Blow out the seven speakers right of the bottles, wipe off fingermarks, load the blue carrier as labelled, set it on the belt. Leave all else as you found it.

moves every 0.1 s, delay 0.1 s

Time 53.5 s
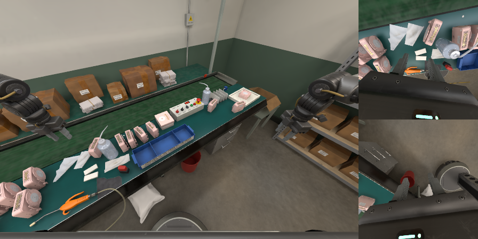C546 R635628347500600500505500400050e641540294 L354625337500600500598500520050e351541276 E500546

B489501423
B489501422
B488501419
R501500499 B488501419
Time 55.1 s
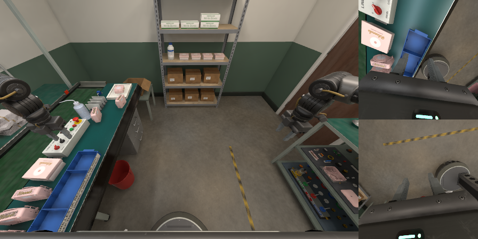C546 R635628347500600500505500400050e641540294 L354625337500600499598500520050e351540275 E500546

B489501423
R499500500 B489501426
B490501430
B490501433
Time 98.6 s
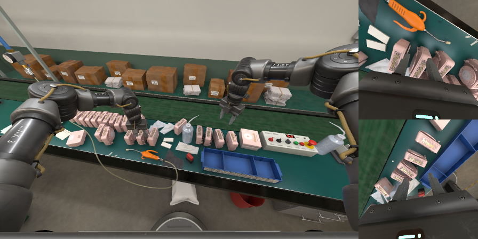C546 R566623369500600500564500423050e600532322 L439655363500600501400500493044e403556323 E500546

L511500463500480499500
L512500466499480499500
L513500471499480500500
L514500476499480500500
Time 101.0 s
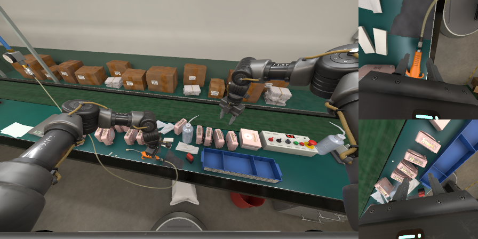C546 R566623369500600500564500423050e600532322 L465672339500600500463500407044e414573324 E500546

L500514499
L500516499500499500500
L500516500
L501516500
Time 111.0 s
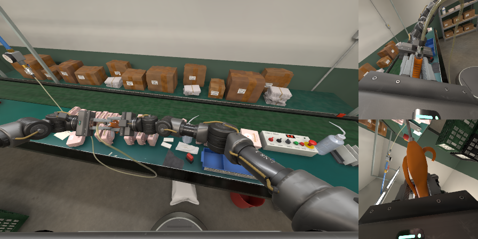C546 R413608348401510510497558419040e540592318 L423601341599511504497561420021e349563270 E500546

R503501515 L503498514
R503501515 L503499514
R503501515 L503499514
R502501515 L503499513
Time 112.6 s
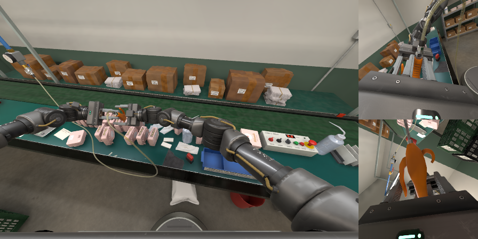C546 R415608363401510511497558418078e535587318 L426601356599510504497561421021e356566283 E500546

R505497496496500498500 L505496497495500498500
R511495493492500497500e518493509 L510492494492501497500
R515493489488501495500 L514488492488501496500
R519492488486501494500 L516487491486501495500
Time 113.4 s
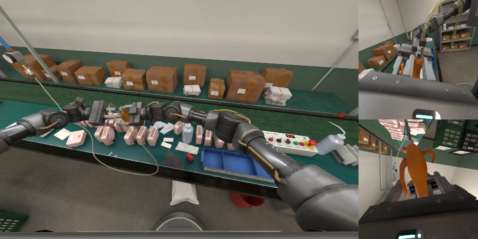C546 R424604357403522508501536407078e548583324 L434594352600501501501539408021e355570281 E500546

hold
R501500500
R501499500500500500494
hold
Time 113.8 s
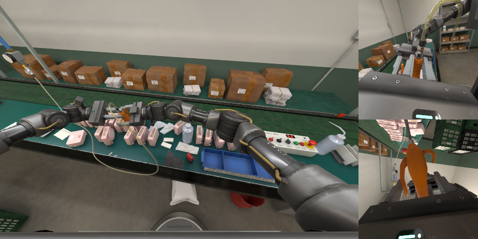C546 R425604357403523507501534406078e549583324 L434594351600500501501538407021e355570281 E500546

hold
R500500500500500500494
hold
R500500500500500500494
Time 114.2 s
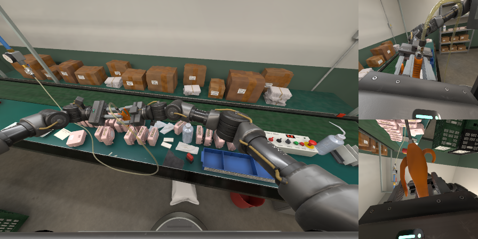C546 R425604357403523508501534406066e549583324 L434594351600500501501538407021e355570281 E500546

hold
R500500498500499500494
hold
R500501497500500500494
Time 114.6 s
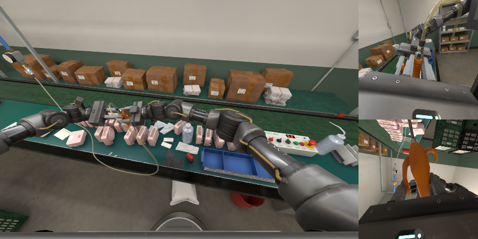C546 R425604357403523507501534406055e549583324 L434594351600501501500537407021e355570281 E500546

hold
R500501498500500500494
hold
R500501499500500500494
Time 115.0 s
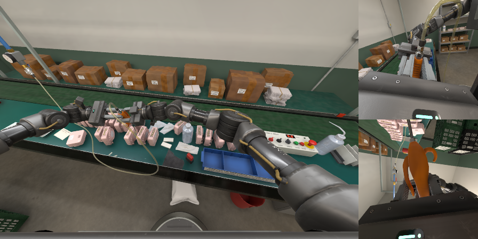C546 R425603357403523508501535406045e549583324 L434594351600501501501537407021e355570281 E500546

hold
R501502500499500500495
hold
hold
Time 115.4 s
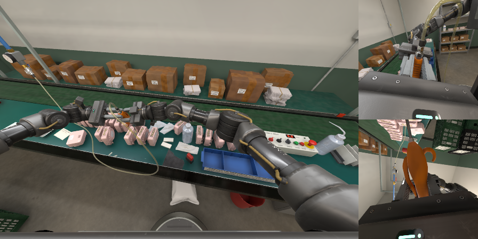C546 R425603357403523507501535406040e549583324 L434594352600501501501537407021e355570281 E500546

hold
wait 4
L501499500
R501501504 L501499504
R502501508 L502499508
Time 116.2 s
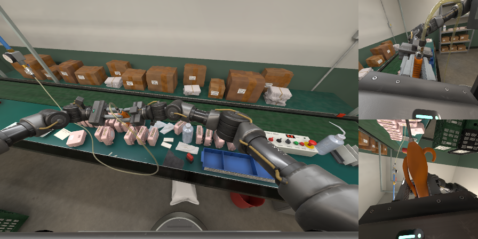C546 R425604357403523507501535406040e549583324 L434594352600501501501537407021e355570281 E500546

R503501512 L503499512
R503502514 L503499514
R503501514 L503499514
R503501514 L503499514
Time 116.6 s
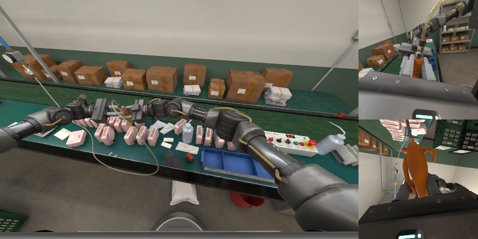C546 R426603362403522507501535406040e548582324 L435594357600501501501537407021e358571284 E500546

R503501514 L503499514
R503501514 L503499514
R503501514 L503499514
R503501514 L504499514
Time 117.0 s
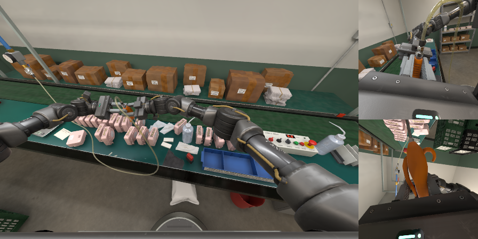C546 R427603368403523507501535406040e546580324 L436594362600501501500537407021e361571289 E500546

R503502514 L503499514
R503502514 L503499514
R503501514 L503498514
R503501514 L503498514
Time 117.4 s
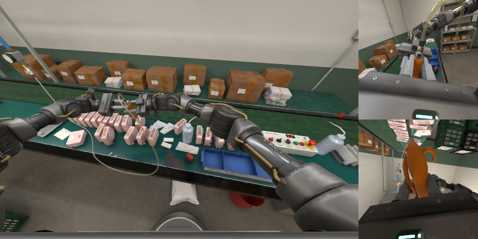C546 R428604373403523507501535406040e542578324 L437594368600501500500537407021e365572295 E500546

R503502513 L503498513
R503502511500501499537 L503499511
L502498506
R501501502
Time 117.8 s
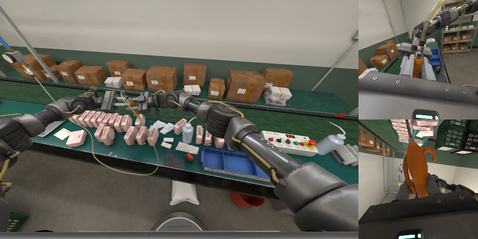C546 R429604378403523507501535406045e538575323 L438594373600501500500537407021e369572299 E500546

R499500498
R499499499
hold
hold
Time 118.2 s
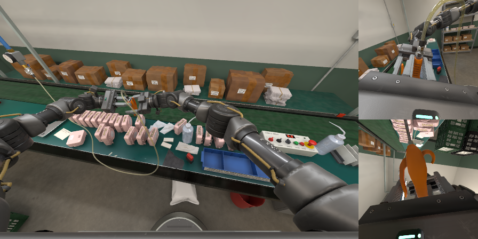C546 R429604378403524508501535406077e538575323 L438594373600500501501538407021e370572299 E500546

R503499496 L503500496
R506499491 L506500491
R513500483 L512499483
R519500475 L518499475
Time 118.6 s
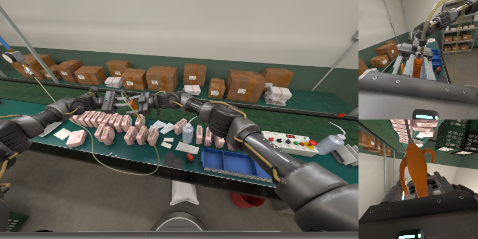C546 R430604376403524508501535406077e541576324 L440594371600500501501538407021e369572298 E500546

R525500467 L524499467e483500480
R527498462e551514501 L527499462e483499480
R525499463 L525499463e486498483
R521499469 L521500469e490501486
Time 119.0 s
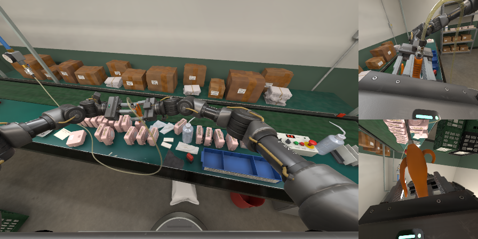C546 R440604363403524508500535406077e560582325 L449594358600501501501538407021e362572291 E500546

R514501478 L514500479
R509500487 L509500487
R504500494
hold
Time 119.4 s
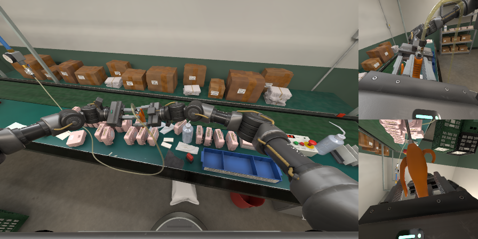C546 R446604356403523508501535406077e571585325 L455594350600501501501538407021e359573287 E500546

hold
R500500499500499500494
hold
hold
R500500500500500500494
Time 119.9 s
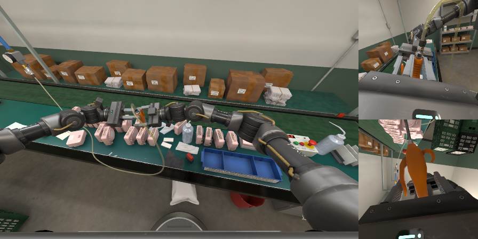C546 R446604355403523507501535406073e571585324 L455594350600501501501538407021e359573286 E500546

hold
R500499500500500500494
hold
R500500498500500500494
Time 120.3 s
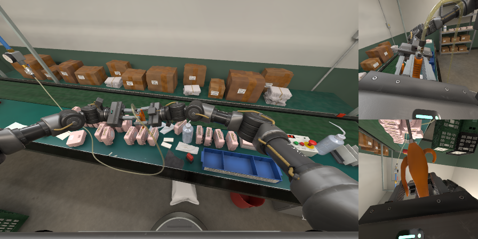C546 R446604356403524507501535406062e571585325 L455594350600501501501537407021e359573286 E500546

hold
R500501498500500500494
hold
R500501498499500500494
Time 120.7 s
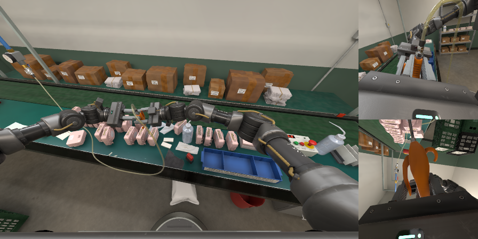C546 R446603356403523508501535406051e571585325 L455594350600501501500537407021e359573286 E500546

L500498501
R500502498499500500494
hold
R500502500500500500494
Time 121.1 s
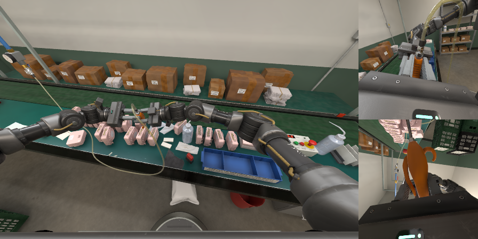C546 R446603355403523508501535406042e571585324 L455594350600501501501537407021e359573286 E500546

hold
hold
hold
hold
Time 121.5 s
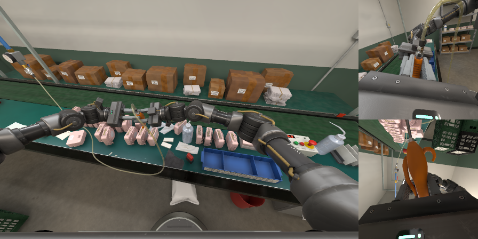C546 R445603355403523508501535406040e571585324 L455594350600501501501538407021e359572286 E500546

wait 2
R501502500 L501498500
R501502504 L502498504
R502502508 L502499508
R503502512 L503499512500500499500
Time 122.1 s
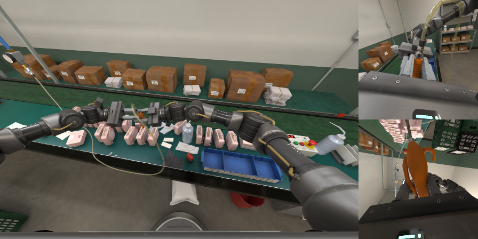C546 R446603356403523508501535406040e571585325 L455594351600501501501538407021e360572287 E500546

R503503514 L503499514
R503502514 L503499514
R503502514 L503498514
R503502514 L503498514
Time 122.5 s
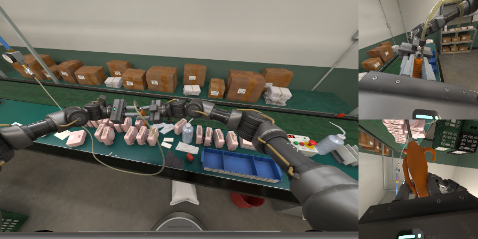C546 R447603361403523507501535406040e570584325 L456594356600501501500537407021e363573291 E500546

R503502514 L503498514
R503502514 L503499514
R503502514 L503498514
R503502515 L503498514
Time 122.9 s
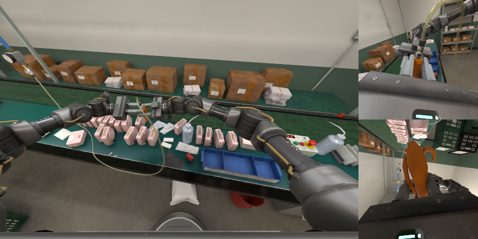C546 R448603367403523507501535406040e568582326 L457594361600501500500537407021e366574295 E500546

R503502515 L503499514
R503503515 L503499514
R503503514 L503499514
R503502513 L503498513
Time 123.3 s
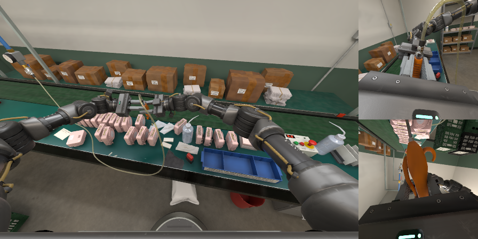C546 R449603372403523507501535406040e565580326 L458594367600501500500537407021e370574299 E500546

R502502511 L502498511
R501502507
L500499502
hold
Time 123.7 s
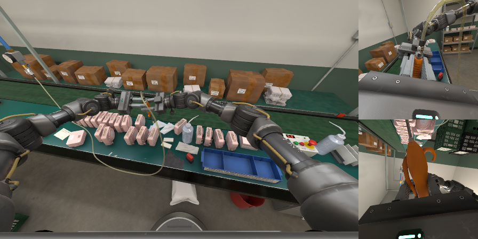C546 R449603377403523507501535406040e563579327 L459594371600501500500537407021e373574302 E500546

hold
R501502500499501500538 L501498500
hold
hold
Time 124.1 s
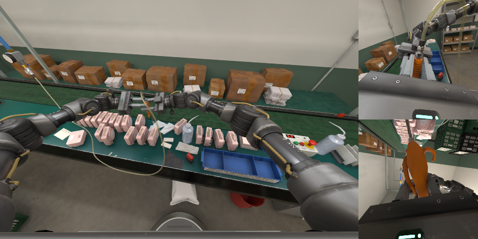C546 R449603377403523507501535406041e563579327 L459594372600501500500537407021e374574302 E500546

R500502499500500500500
R499500498
hold
R504499500 L504500500
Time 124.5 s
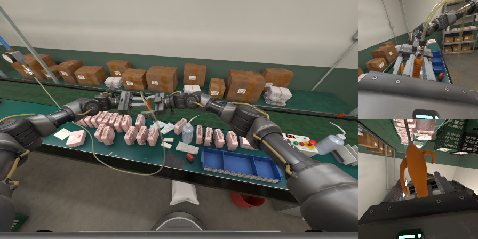C546 R449604377403523507501534406078e563579327 L459594372600500501501538407021e374574302 E500546

R510499501 L510500501
R522500502 L523500502
R537500503 L537500503
R550500505 L549499504
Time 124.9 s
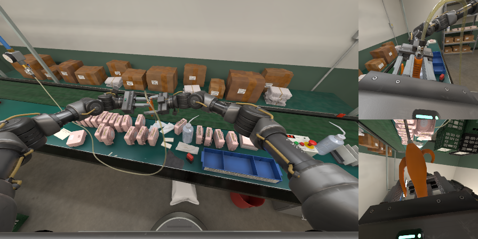C546 R455604377403523508501534406078e567579327 L465594372600500501501538407021e376575304 E500546

R557499505e546495496 L556499504
R557500505 L557499504
R553499504 L554499504e531502519
R542500503 L542499504
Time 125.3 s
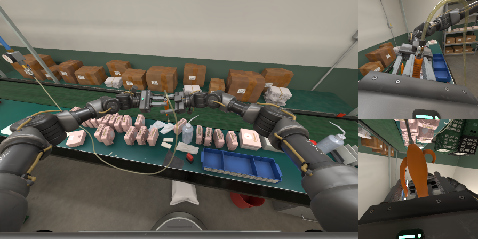C546 R477604380403523508501534406078e584578325 L486594374600500501501538407021e386577311 E500546

R529500502 L529499502
R516500501 L516500501
hold
R501499500
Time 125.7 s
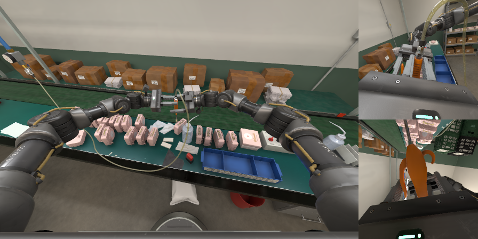C546 R488604381403523507501534406078e594578323 L498594376600500501501538407021e394578316 E500546

hold
R500500500500500500494
hold
R500500500500500500494
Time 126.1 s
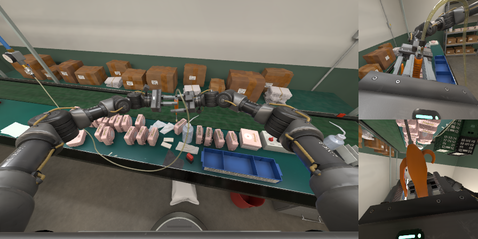C546 R488604381403523507501534406072e594578323 L497594376600500501501538407021e395578316 E500546

R500499499500500500494
R500499499500500500494
R500499499500500500494
R500500499500500500494
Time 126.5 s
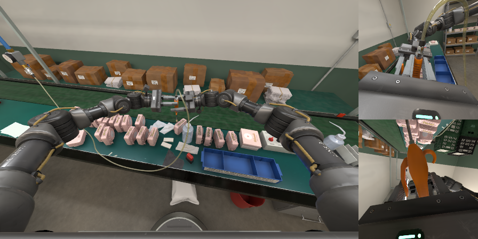C546 R488604381403523508501534406060e594578323 L498594375600500501500537407021e395578316 E500546

R500500499500500500494
R500501498500500500494
R499501498500500500494
R499501498500500500494
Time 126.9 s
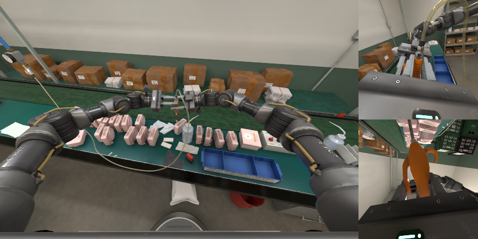C546 R488603381403523508500535406050e594577323 L498594375600501500500537407021e395578316 E500546

R500501498499499500494
hold
R500502499499500499494
hold
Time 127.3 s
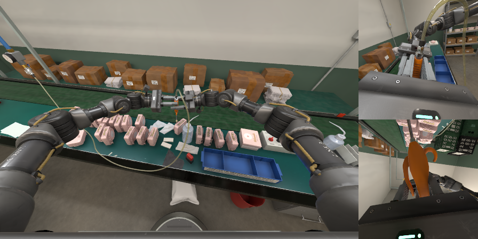C546 R488603381403523507501535406041e594577323 L497594376600500501501537407021e395578316 E500546

R500502499500500500495
hold
hold
hold
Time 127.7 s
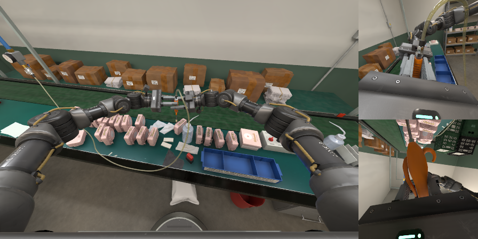C546 R488603381403523508501535406041e594578323 L497594376600501501501537407021e394578316 E500546

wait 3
R502502501 L502499502
R505502504 L505499505
R507502508 L507499508
R509502509 L509499510
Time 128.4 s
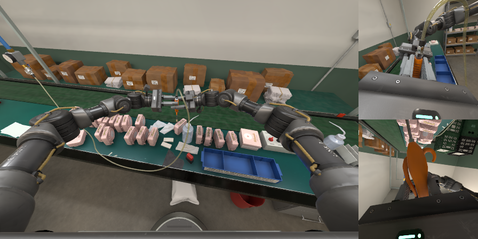C546 R489603382403523508501535406041e594577323 L498594376600500501501537407021e396578317 E500546

R509502510 L509498510
R509502510 L509498510
R509502511 L509498511
R510502511 L510499511
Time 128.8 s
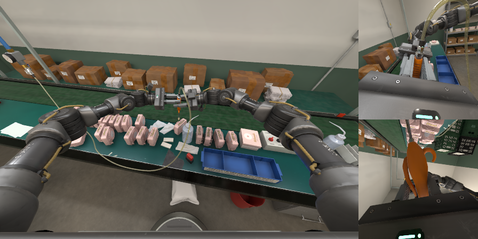C546 R492603386403522507501535406041e593576323 L502594380600500501501537407021e401577319 E500546

R510502511 L510499511
R510502511 L510499511
R509502511 L509499511
R509502510 L509499510
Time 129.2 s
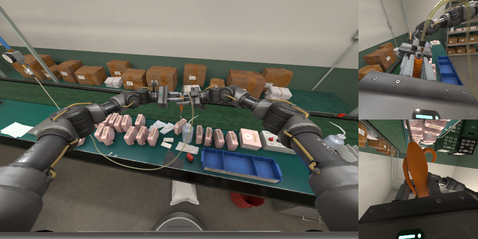C546 R496603390403522507501535406041e591574325 L505594385600500501500537407021e408577322 E500546

R509502510 L509499510
R509502511 L509499511
R509502511 L509499511
R509502510 L508499510
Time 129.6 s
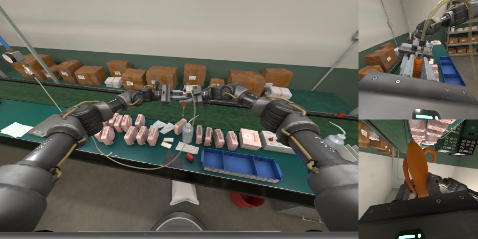C546 R500603395403523507501535406041e588572326 L509594390600501500500537407021e416577324 E500546

R507502507499501499537 L506498507
hold
hold
hold
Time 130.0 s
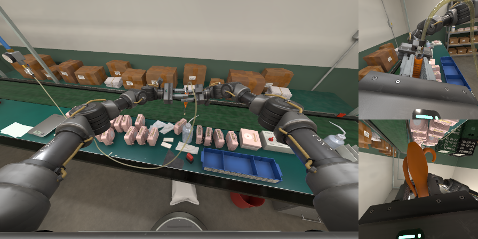C546 R502603398403523507501535406046e586571326 L512594392600500500500537407021e421576325 E500546

R499500499 L499500501
hold
R504500499 L504500499
R510500498 L510500498
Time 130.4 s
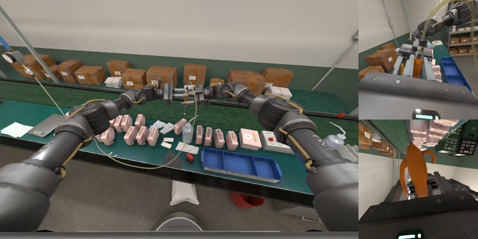C546 R502604398403524507501534406078e586571326 L511593393600500501501538407021e421576325 E500546

R522500496 L523500496
R537499494 L538499494
R549500491 L548499491
R553500488 L553500488
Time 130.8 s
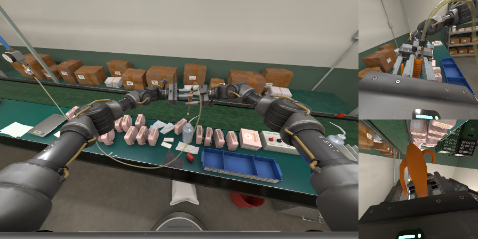C546 R511604397403524508501534406078e594571325 L520594391600500501501538407021e427577325 E500546

R545500480 L545500480
R528499470 L529500470
R511499467 L510499467
R500498473 L499498473
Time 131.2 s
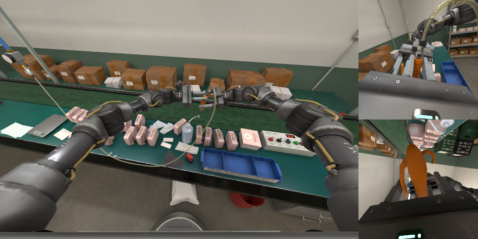C546 R528604389403523508501534406078e610571317 L537594384600501501501538407021e432579325 E500546

R497499483 L496498484
L498500493
hold
hold
